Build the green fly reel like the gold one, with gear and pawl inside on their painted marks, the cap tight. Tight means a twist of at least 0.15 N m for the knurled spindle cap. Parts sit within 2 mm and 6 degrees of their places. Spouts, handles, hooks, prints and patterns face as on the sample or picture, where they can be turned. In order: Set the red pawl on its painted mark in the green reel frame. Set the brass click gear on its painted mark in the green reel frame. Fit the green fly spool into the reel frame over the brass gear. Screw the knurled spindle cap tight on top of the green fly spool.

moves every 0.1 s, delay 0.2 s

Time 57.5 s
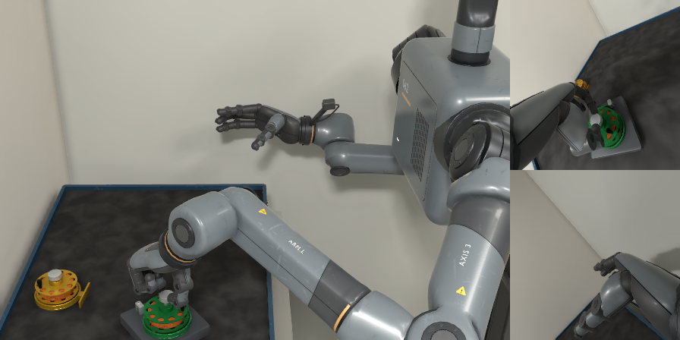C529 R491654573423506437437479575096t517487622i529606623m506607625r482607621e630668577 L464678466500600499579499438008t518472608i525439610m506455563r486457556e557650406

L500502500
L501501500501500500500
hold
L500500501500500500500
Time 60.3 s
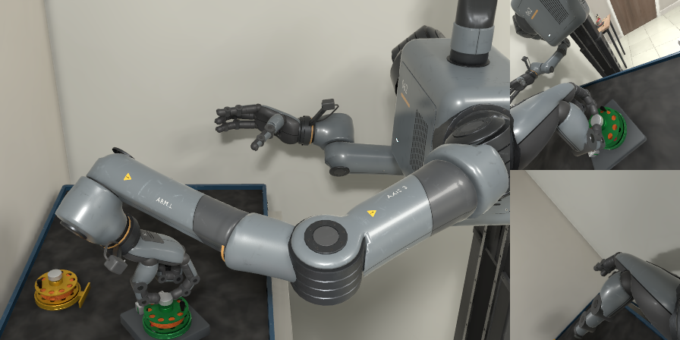C529 R491654573423506437437479575096t517487622i529606623m506607625r482607621e630669578 L465679467500600500415500448009t518473609i525440609m506455563r486457556e523627425

L497501499500495500500t501502500e501494497
L497501499500476500500t501503500i500498500e511498484
L498501499500457500500t500504500
L499501498500447500500t500504500i500496499
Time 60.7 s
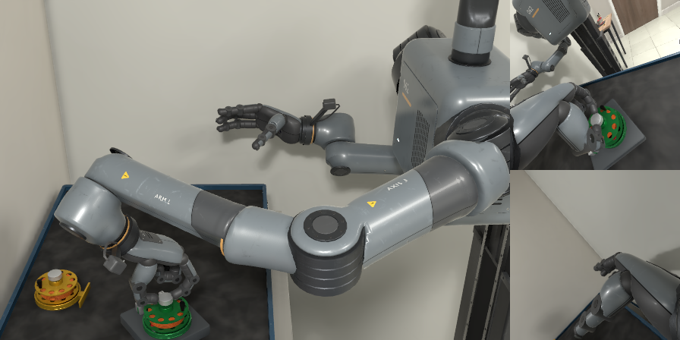C529 R491654574423506437437479575096t517487622i529606623m506607625r482607621e630669578 L464679467500600500418500443011t518474608i525438610m506455563r486457556e522625425

L499500497501445500500t500502500
L499499498501445501500t500500501
L499499499500445501500t500498500i500497500m500501504r500501503
L500499499500447500500i500498500m500501507r500501505
